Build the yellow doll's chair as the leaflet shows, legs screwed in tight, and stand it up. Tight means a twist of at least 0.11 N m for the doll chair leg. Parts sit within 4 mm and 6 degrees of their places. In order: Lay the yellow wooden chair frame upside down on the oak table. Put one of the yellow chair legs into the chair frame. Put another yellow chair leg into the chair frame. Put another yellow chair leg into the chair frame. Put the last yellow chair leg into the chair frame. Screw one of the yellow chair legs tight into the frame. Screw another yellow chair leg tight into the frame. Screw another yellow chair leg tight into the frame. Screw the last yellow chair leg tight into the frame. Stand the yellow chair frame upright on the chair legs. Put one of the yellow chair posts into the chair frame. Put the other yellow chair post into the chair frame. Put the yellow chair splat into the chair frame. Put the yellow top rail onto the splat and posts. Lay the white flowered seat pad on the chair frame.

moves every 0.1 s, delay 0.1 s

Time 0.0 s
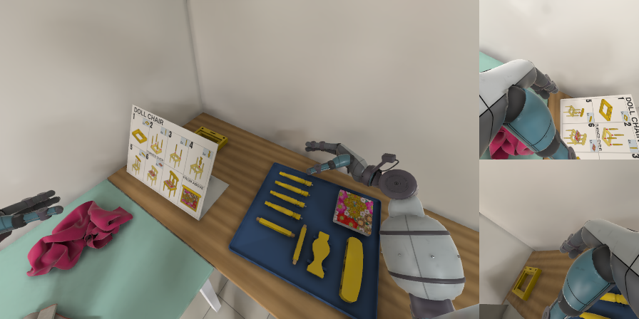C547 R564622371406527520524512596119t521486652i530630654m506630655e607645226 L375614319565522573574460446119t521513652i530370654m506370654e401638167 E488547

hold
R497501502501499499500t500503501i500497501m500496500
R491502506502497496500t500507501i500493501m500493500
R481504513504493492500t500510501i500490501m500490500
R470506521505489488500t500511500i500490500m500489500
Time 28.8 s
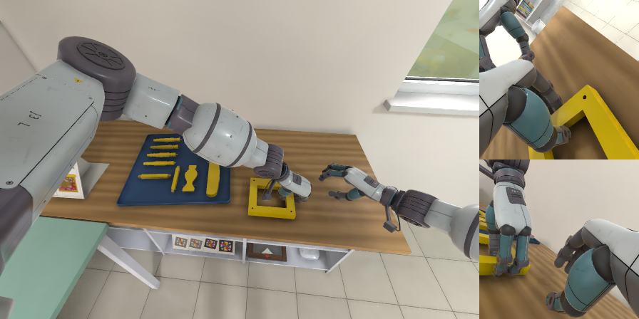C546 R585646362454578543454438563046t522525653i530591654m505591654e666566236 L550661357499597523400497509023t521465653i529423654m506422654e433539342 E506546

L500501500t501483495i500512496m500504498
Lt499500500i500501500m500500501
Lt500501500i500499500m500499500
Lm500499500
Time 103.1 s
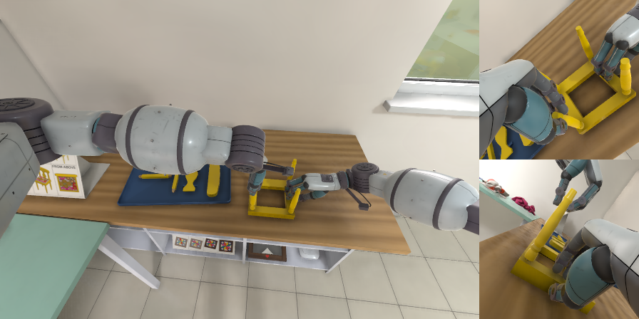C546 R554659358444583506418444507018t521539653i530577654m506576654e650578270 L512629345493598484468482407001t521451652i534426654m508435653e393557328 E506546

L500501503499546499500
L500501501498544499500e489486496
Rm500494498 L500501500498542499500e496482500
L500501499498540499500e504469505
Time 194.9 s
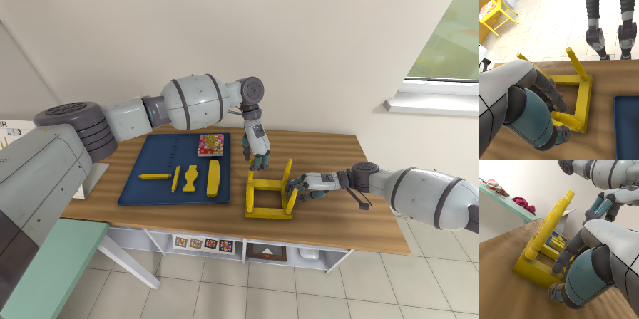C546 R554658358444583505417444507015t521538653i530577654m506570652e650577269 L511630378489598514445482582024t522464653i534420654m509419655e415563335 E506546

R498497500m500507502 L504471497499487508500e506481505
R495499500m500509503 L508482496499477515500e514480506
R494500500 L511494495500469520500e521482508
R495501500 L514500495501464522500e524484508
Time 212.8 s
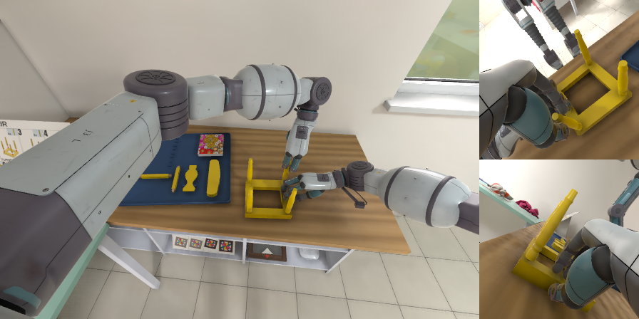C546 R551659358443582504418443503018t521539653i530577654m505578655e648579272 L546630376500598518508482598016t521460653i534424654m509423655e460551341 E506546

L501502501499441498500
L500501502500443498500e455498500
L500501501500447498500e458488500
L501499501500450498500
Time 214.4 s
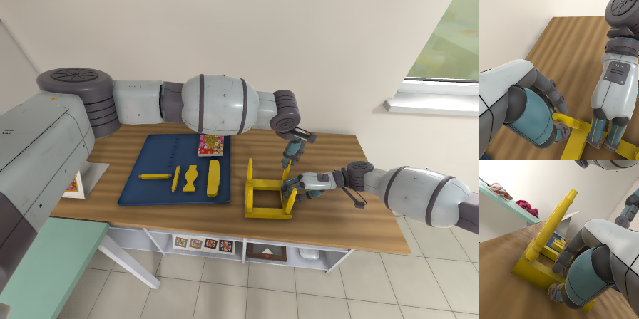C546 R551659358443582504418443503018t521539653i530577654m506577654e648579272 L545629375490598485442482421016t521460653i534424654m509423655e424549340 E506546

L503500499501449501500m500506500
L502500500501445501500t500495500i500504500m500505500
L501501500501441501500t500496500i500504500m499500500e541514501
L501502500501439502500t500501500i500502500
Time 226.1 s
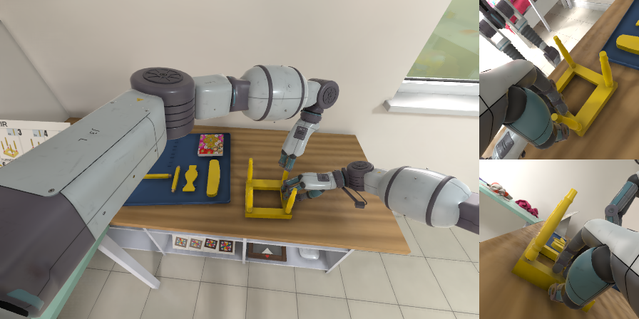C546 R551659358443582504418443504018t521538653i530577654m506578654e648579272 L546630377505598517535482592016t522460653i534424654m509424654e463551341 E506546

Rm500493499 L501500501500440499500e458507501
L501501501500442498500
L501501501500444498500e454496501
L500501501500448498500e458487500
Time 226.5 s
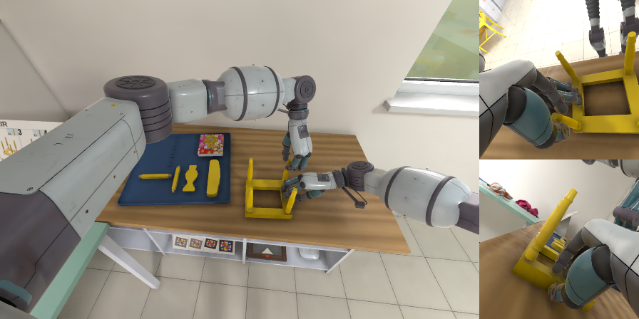C546 R551659358443582504418443504018t521538653i530577654m506578654e648579272 L546630377490598516452481586016t522460653i534424654m509424654e448554342 E506546

L500500502501451498500
L500500501501454498500e466485498
Rm500493498 L499502499500459498500
L498501500501462498500e477480498
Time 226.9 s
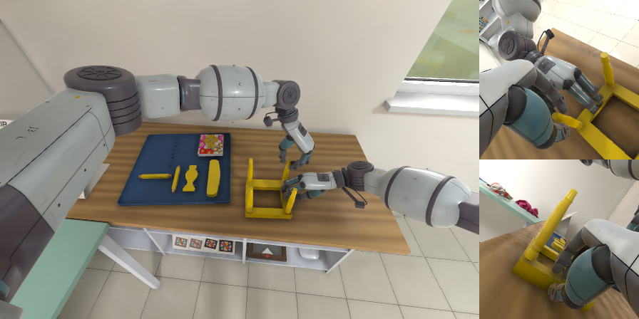C546 R551659358443582504418443504018t521538653i530577654m506577655e648579272 L546630376482598506407481532016t522460653i534424654m509424654e433548342 E506546

L498501500501463498500
L499500501501464499500e489475499
L500501501501465499500
L501501501501465499500e493500499
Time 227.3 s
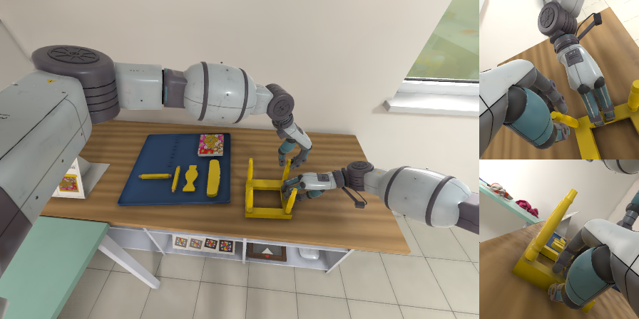C546 R551659358443582504418443503018t521538653i530577654m506577654e648579272 L545630376483598496404482480017t522460653i534423654m509423655e427539341 E506546

L501500502501463499500e490528497
L500501503501460500500e491549496
L499500504501457500500m500501500e498558494
L500501501501454500500t500496500i500504500m500505500e508554494
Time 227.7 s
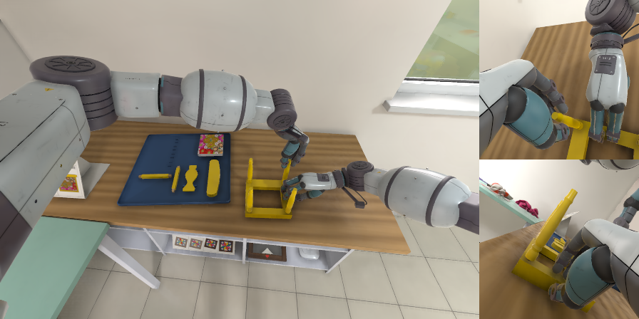C546 R551659358443582504418443503018t521538653i530577654m506577654e648579272 L545630376488598487428482433017t522460653i534423654m509423654e424547340 E506546

L502499500502451501500i500500501
L503500499502448501500t500496500i500499500m500505500
L502501499501444501500t500496500i500498500m500505500e537514502
L500502500501441502500t500496500m500505500
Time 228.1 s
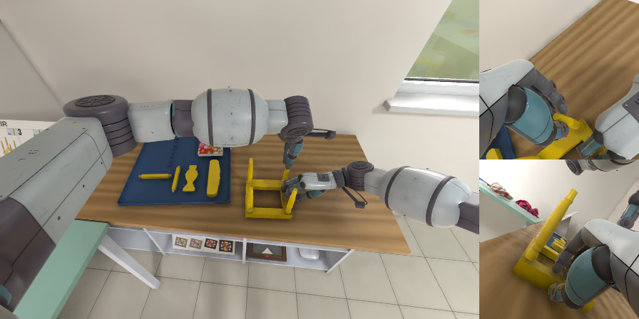C546 R551659358443582504418443503018t521538653i530577654m506577654e648579272 L546630375499598482489482402010t522457653i534424655m509428655e429563339 E506546

L501501500501439502500t500496500m500500499e547517499
L501501500501450502500t500496498i500503499m499502498
L502501500500474502500t502490496i499506498m499505497e523501500
L501501501500504502500t502485494i499509497m499509496
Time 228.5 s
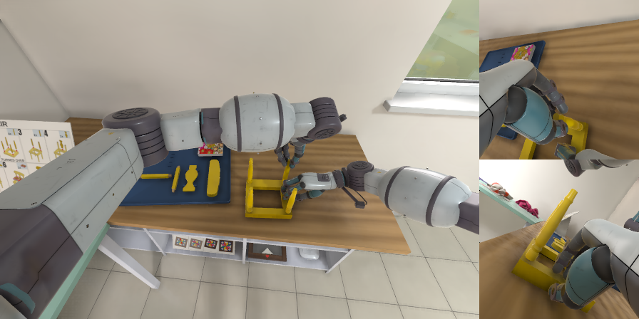C546 R551659358443582504418443503018t521538653i530577654m506577654e648579272 L546630375513598487564482425008t521455653i534424655m509429654e445570338 E506546

Rm500493499 L500500502500534502500e480480505
L500500502500553501500t502487496
L501500502499560500500i499505499m500506498e459480501
L500500503499560500500m500505498
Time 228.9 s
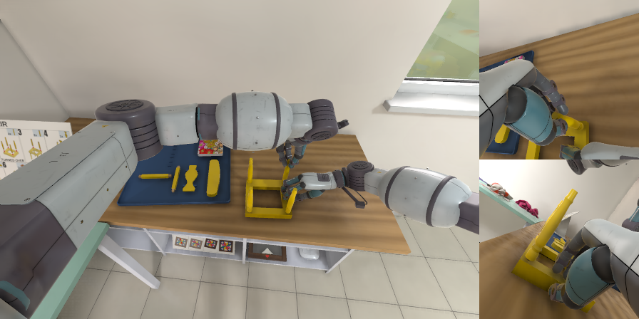C546 R551659358443582504418443504018t521538653i530577654m505577655e648579272 L546630375505599484534483407002t522452652i534427653m509433653e439564340 E506546

L499500503499557500500e464487498
L499501503499553499500e470484499
Rm501495498 L499502502499549499500e478477500
L500502501499546499500t499487496i498507498e489462503
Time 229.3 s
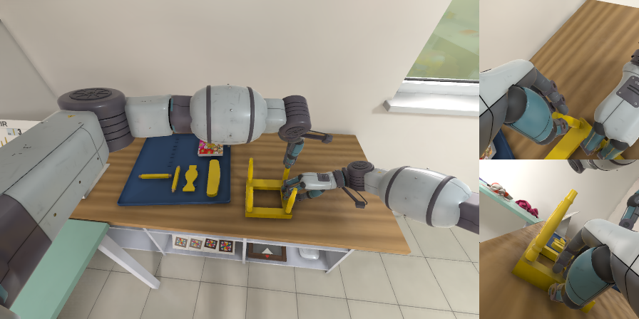C546 R551659358443582504418443504018t521538653i530577654m505577655e648578272 L546630375491598485456482412002t523452652i534427654m509433653e426557339 E506546

L499502501498543499500e498452504
L499502500498540499500e503462503
L499502500499538499500e504485501
L499503499499537500500
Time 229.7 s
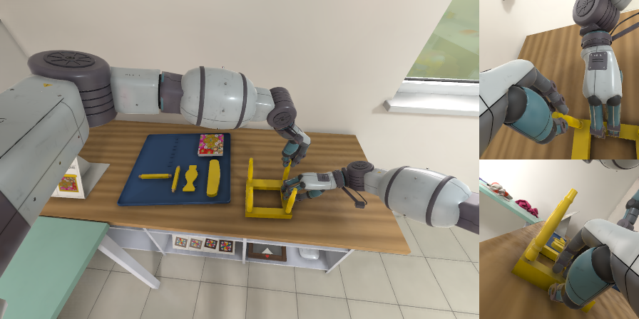C546 R551659359443582504418443504018t521538653i530577654m506577654e648579272 L545630376484598493413483455002t522452652i533426654m509433653e425541341 E506546

Rm500494499 L499502500498537500500
L501502500498538500500
L502502500499539500500e518519502
L502501500499541501500
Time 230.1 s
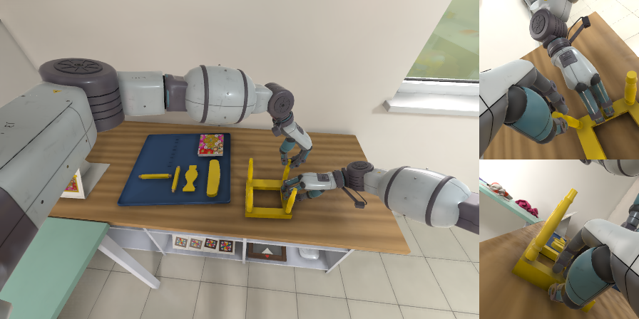C546 R551660358443582504418443504018t521538653i530577654m506578654e648579272 L545630376483599501402483505001t522451652i533426654m509433653e427547341 E506546

L501501499499544501500
L501501499499548501500t498487495i499508497m500505498e534511502
L500501499499551501500
L499501499499554502500e544501501
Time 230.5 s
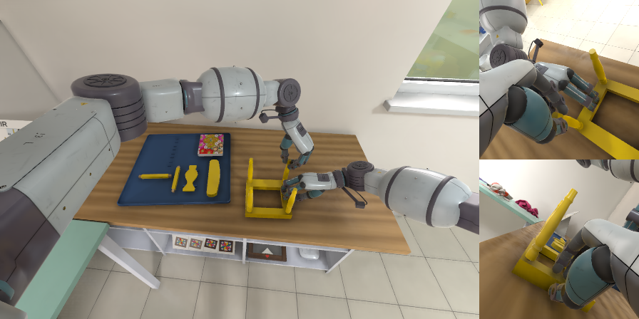C546 R551659358443582504418443504018t521538653i530577654m506578654e648579272 L546630377488599512423483562001t522452652i533426654m509433653e438553341 E506546

L499501499499557502500
Rm501493499 L499500499500560502500e545493499
L499500500500562502500
L499499500500562502500e534486498
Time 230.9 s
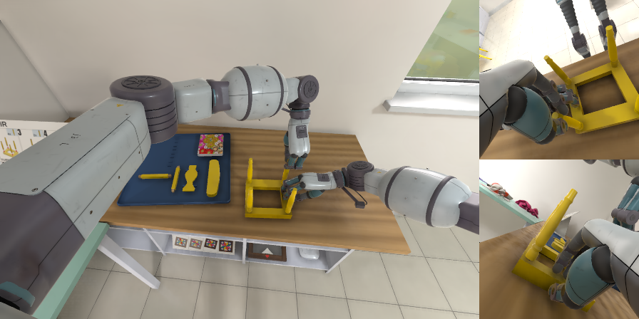C546 R551659358443582504418443504019t521538653i530577654m506578655e648579272 L546630377500598517492483598001t522452652i534427654m509434653e455553341 E506546

L499499501500561502500
Rm500492498 L499499501501559502500t498488496i499506499m500504499e518481500
L499498501501540502500t499495498i499503499m500502499
L499499501501517502500t500501500i500500499m500500499
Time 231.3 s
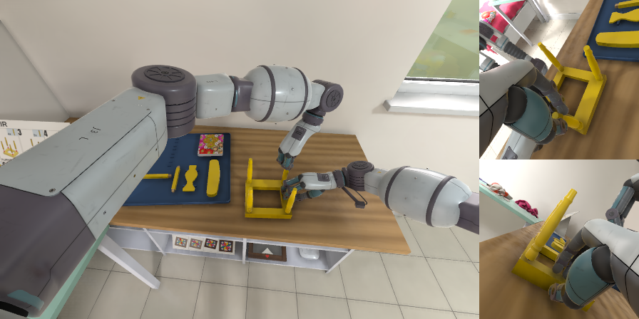C546 R551659358443582504418443504019t521538653i530577654m506578655e648579272 L547630376514598511571482568001t521452652i534427654m509434654e465547341 E506546

L499499502500503501500i500500499m500500499
Lt501501500i500499500m500499500
Lt501501500m500498500
Rm500492497 Lt501502500i500498500m500497500
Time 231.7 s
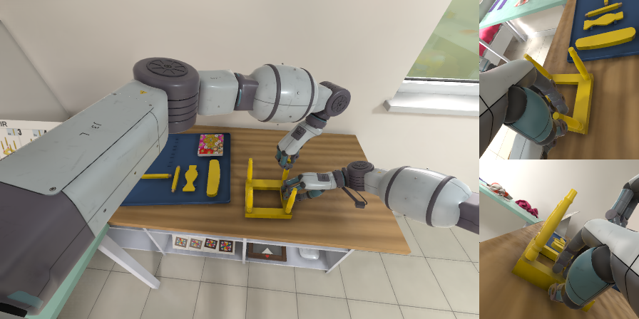C546 R551659358443582504418443504018t521538653i530577654m506578655e648579272 L547630376515598510581483556004t521454653i534425654m509433653e466546341 E506546

Lt501503500i500496500m500495500
Lt500503500i500497500
L499501502500494500500i500499500m500496500
Rm500492498 L499502501500473500500i500502500
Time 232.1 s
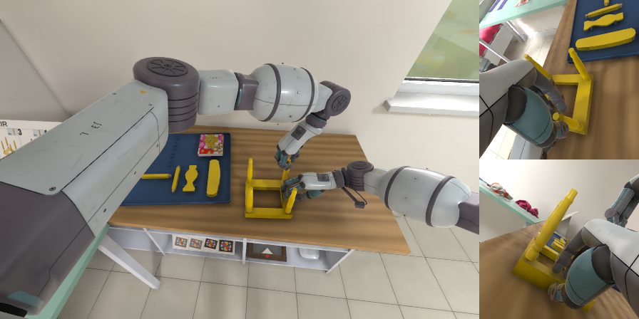C546 R551659358443582504418443504018t521538653i530577654m506577654e648579272 L547629376514598510580483557012t522457653i534422654m509428653e466546341 E506546

L499503501500452500500i500503500e491513500
L499503501500441500500i500503500
L501502501500439499500i500503500m500501500e474512502
L501503500500439499500
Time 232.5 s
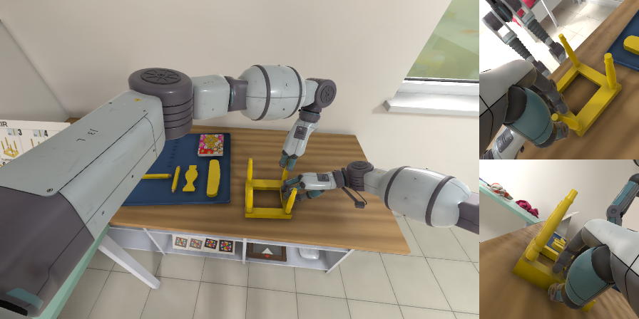C546 R551659358443582504418443503018t521538653i530577654m505578655e648579272 L546630377504598517527482595012t522458653i534425654m509426653e463550341 E506546

L501502501500439499500m500503500e460508502
Rm501491497 L501501501500440499500
L501500502500443498500m500503500e455497500
L500501501500447498500e457489500
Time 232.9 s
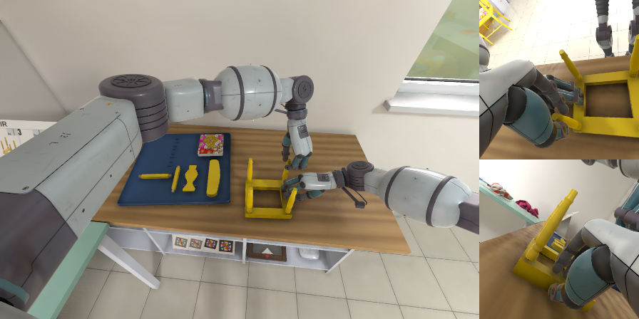C546 R551659358443582504418443503018t521538653i530577654m505578654e648579272 L546630376489598515446481582010t522458653i534426654m509428654e448553342 E506546

L500500502500450498500m500503499e461484499
L500501501500453498500
L499501500500458498500e470483497
L498502499500461498500
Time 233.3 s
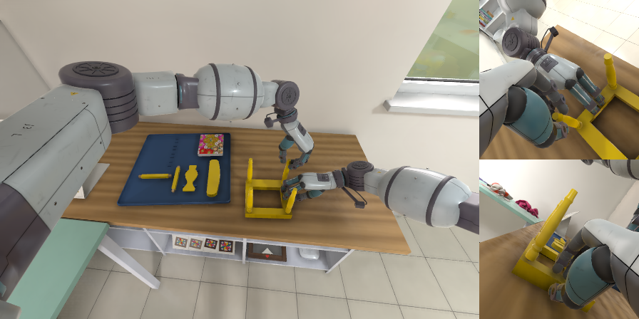C546 R551659358443582504418443503018t521538653i530577654m506577654e648579272 L545630376482598505406481527010t522458653i534426654m509429654e434547342 E506546

L497502499501462498500i499500499m501502499
L498502500501463499500e489476499
Rm501491498 L499501500500464499500
L500501500500465499500e494497499
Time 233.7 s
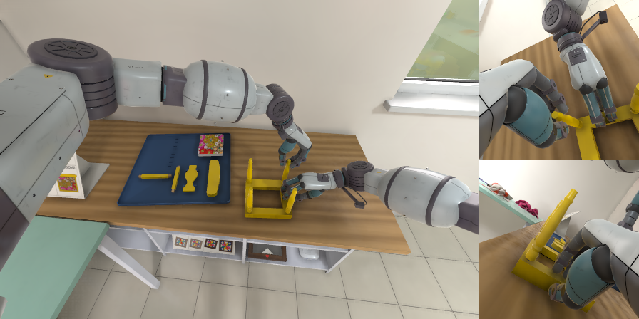C546 R551659358443582504418443503018t521538653i530577654m506577654e648579272 L545630376482598496405482475011t522458653i534424654m510429654e427538341 E506546

L501501500500463499500i499503500e490523498
L500501501501460499500m499502499e491544497
L500501502501458499500t500502501i500499501m499500501e495556495
Rm500491497 L500500501501455500500t500498501i500497501m499499501e505556494
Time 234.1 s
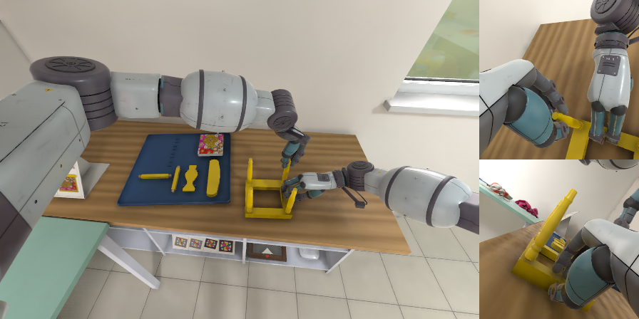C546 R551659358443582504418443504018t521538653i530577654m506578655e648578272 L545630376488598487431483429010t522458653i533425654m509429653e424544340 E506546

L502500500501452500500t500496500i500497500m500498501
L503500499501448500500t500494500
L503500499501444501500t500495500e536513502
L502502499501440501500t500498499i500501500m500501500
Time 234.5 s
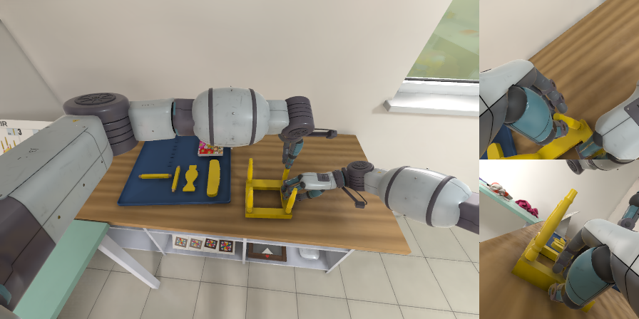C546 R551659358443582504418443504018t521538653i530577654m506577654e648579272 L545630375500598482494482402010t521455653i533422654m509428654e429561339 E506546

L501501502501439501500t501494497i500504499m500503498e546516500
L500502501500446502500t502488495i499507498m499506497
L501501501500469502500t502484495i499507498m499507497
L501501502501497502500t503485495e507507498
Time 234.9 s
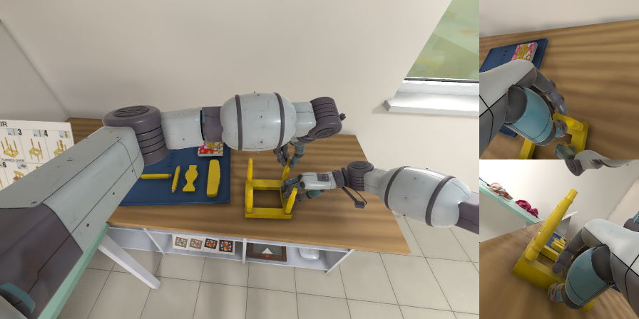C546 R551659358443582504418443504018t521538653i530577654m506577655e648579272 L546630375513598487566481427004t520453652i533426653m509431652e444568339 E506546

L501501502501527501500m500503499
L501501502500548501500i499505499e468486503
L501501502499557500500
L501501502499558499500i499506498e460484500
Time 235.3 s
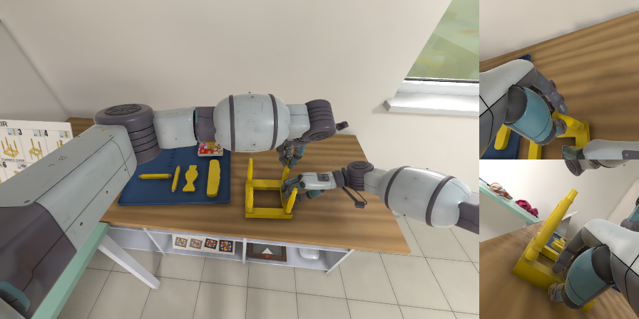C546 R551659359443582504418443504018t521538653i530577654m506577654e648579272 L546630375504599484528483406002t520452652i533426654m508433652e440567339 E506546

L500501503499556499500
L499501503499552499500e469489497
Rm500492498 L499501503499548499500
L500502502499545498500
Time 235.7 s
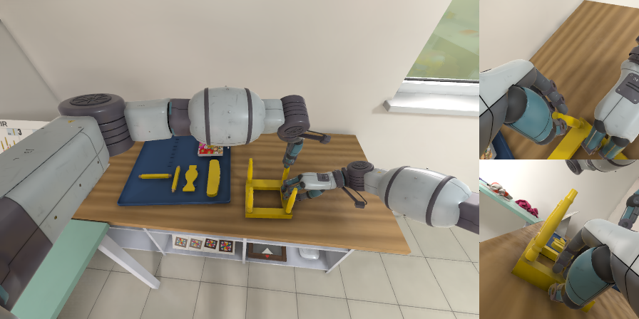C546 R551659359443582504418443504018t521538653i530577654m506577654e648579272 L545630375490598485453482413002t521452652i533426654m509433652e426561339 E506546

Rm500492498 L500502501498543499500e489497498
L500502500498542499500
L500502500498541499500
Rm501493498 L500502499498540499500
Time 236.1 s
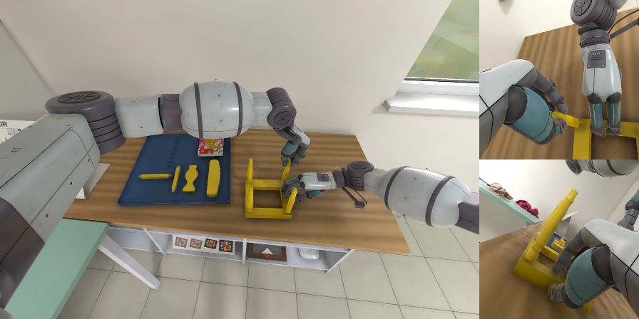C546 R551659358443582504418443503018t521538653i530577654m505577654e648579272 L545630376484598494411483457001t521451652i533425654m509433652e422560338 E506546

L501502499498541500500i499509497m500501500e511504502
L501502499498541500500
L502501499498538500500t502490497
L502501499499523500500t502489496i498506498m500502499
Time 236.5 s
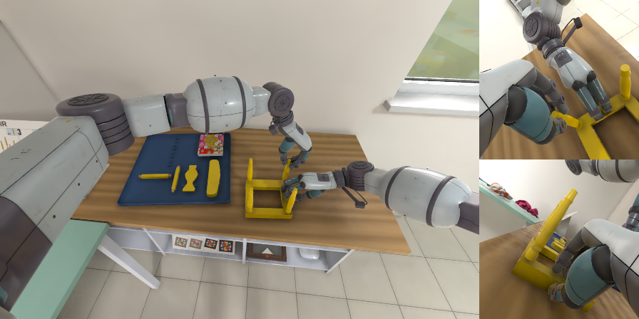C546 R551659358443582504418443504018t521538653i530577654m506577654e648578272 L544630376483599503402483513000t521450651i534426654m508434652e426561338 E506546

L502501498499509500500
hold
hold
Lt501492498i499505499m500501500
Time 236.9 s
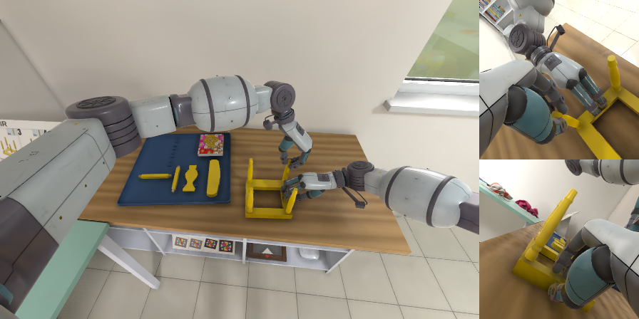C546 R551659358443582504418443504018t521538653i530577654m506577654e648578272 L545630376484599505405483527000t522450652i533425654m508435651e429563338 E506546

Lt500498499i500501500m500501500
Lt500501500i500499500m500499500
hold
Li500499500m500498500
Lt500501500i500499500m500497500
Lt500503500i500496500m500495501
Lt500510500i500492500m501487502
Rm500494499 Lt500510501i500491500m501483503
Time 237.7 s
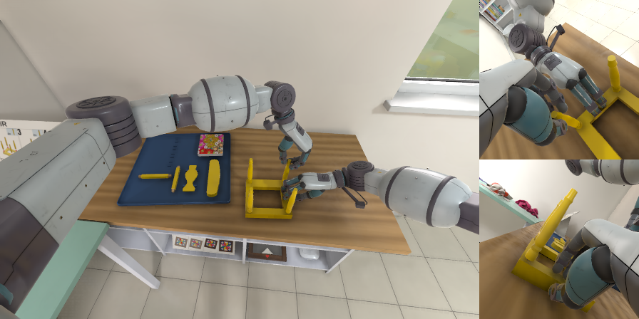C546 R551659358443582504418443504018t521538653i530577654m506577654e648578272 L545630376484599505405483527006t521454652i534421654m508433651e429563338 E506546

Lt500508501i500495501m502483504
L501501500500496500500t500504501i500500501m501491502
L501503502500481500500m500500501e492494500
Rm500493498 L502504503500467500500i500503500m500504500
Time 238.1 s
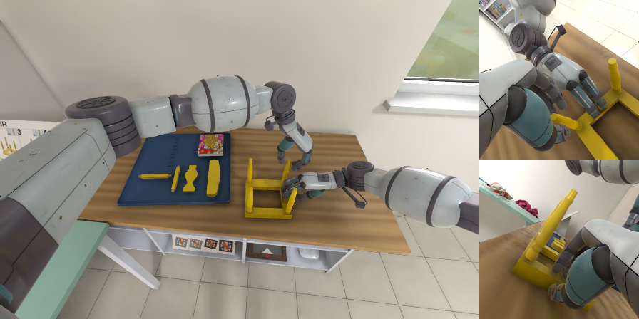C546 R551659358443582504418443504018t521538653i530577654m506578655e648578272 L545630376483599504404483522028t521463653i534415655m509415655e429563339 E506546

L502504502500460500500i500503500
L502505501501459500500i500503500e487503497
L501505502501459500500
Rm500494499 L501505501501459499500
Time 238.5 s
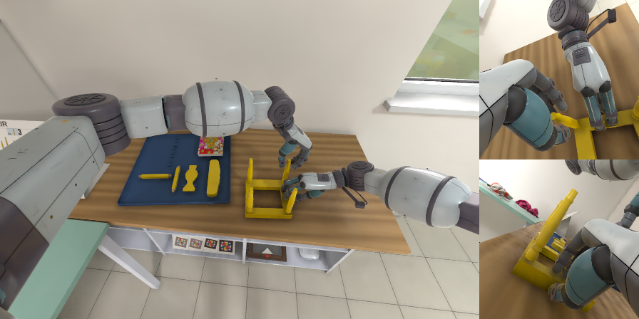C546 R551659358443582504418443504018t521538653i530577654m505577654e648579272 L546632376483598494407482467024t521464653i534419655m509419655e424561338 E506546

L501504502501459499500
L500506501501457500500
L500506501501455500500e511507500
L500506501502453500500e518508501
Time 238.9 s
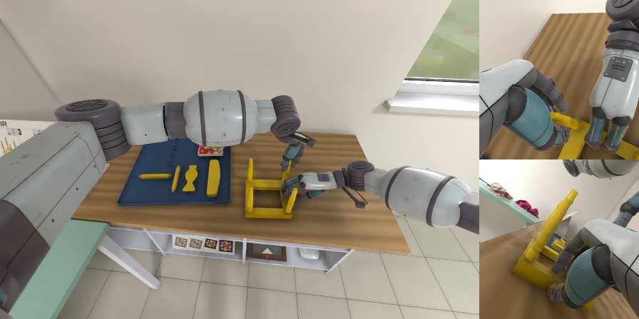C546 R551659358443582504418443503018t521538653i530577654m505577654e648579272 L546634376490598485443482420024t521464653i534419655m509419655e423564337 E506546

Rm501494499 L500505501502451501500e524511501
L500507500501449501500e530515501
L501507501501448501500e535516500
L501505501501458501500t500498500i500504500m500503500e531514499
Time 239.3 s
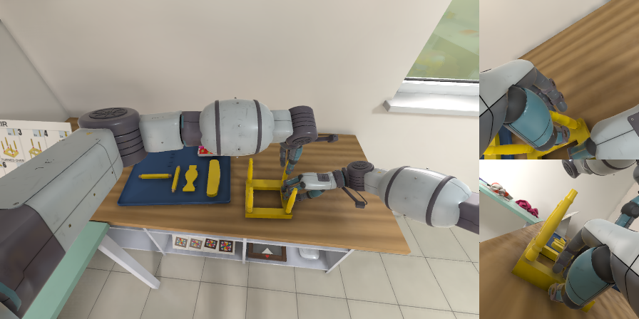C546 R551659358443582504418443504018t521538653i530577654m506577655e648579272 L546636376503598482510482402024t521464653i534419655m509419655e432569338 E506546

L501503500501478501500t500496500i500506500m500505500e519507499
Lt500496500i500506500m500505500
L500500501500499501500t500496500i500506500m500505500
Rm500494498 Lt500496500i500506500m500505500
